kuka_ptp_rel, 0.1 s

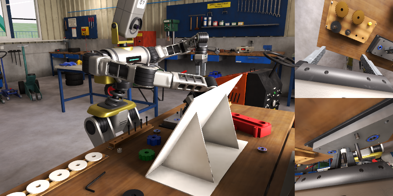R joints 83 -1 -98 54 -52 94 -112, 386 61 43, -64 17 -75, -25 -97 -1, 17. L joints 123 80 -104 123 -75 102 -125, 330 330 186, 0 0 -100, 18 -98 0, 110. Torso joints 381. Base. Camera 944 -956 412, -60 76 -25, 79 61 -2

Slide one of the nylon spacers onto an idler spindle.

R: GRIP(0.5)
